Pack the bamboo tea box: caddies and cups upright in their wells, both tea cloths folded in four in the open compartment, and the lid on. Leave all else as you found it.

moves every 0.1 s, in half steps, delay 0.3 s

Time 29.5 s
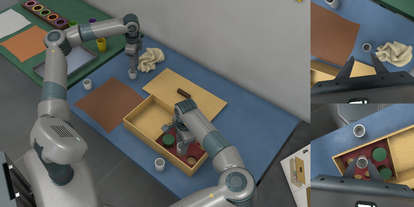C550 R527772417500600500467500594041e557696338 L469763538500600499518501598064e389704511

hold
R500498496
hold
hold
R500500498
R500502496
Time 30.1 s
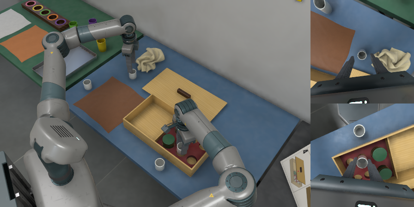C550 R527772417500600500467500594041e557696338 L468767541500600500518500598064e388706511

R500506496
R500510496
R500512498
R500514498
R500514498
R500514496
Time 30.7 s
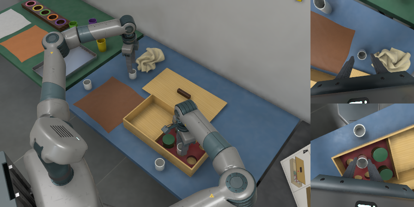C550 R527774417500600500467500594041e557697338 L468767541500600500518500598064e388706511

R500512496
R500512496
R500512498
R498512498
R498508498
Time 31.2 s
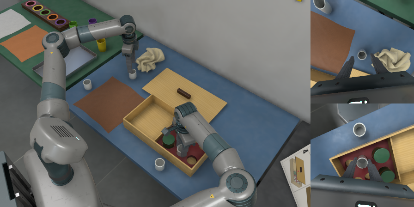C550 R527777417500600500467500594041e558699338 L468767541500600500518500598064e388706511

R498504498
hold
R500498498
hold
hold
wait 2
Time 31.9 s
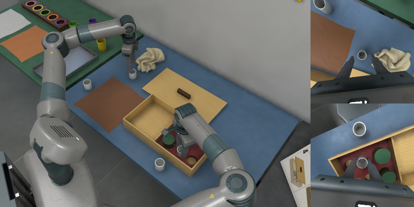C550 R527778417500600500467500594041e558700338 L468767541500600500518500598064e388706511

hold
R498498498500500500510 L500522498
R498496498500500500506 L502546498500500500497
R498482498 L502568496
R498462498 L502568496
R500436496 L502550496
R500418496
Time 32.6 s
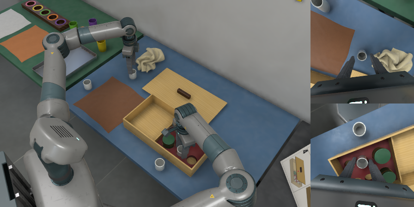C550 R527777417500600500467500594047e558700338 L468775541500600500518500598061e388708512

R500418496
R500432498
R500458498
hold
hold
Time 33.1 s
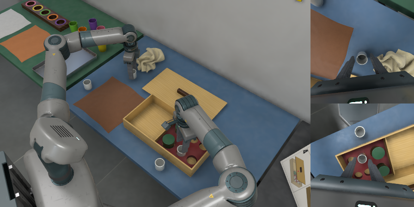C550 R527764417500600500467500594047e556692337 L468780540500600500518500598061e388710512

L498496498500500500474
hold
hold
hold
L500498496
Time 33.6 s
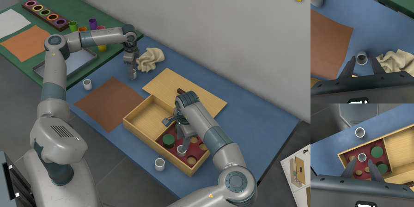C550 R527761417500600500467500594047e556691337 L468780541500600500518500598041e388710512

L500498496502500500492
hold
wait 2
R480496486500500500504 L500472498
R459494475500500500512 L500444498
R430490456e495476491 L502404498e512466497
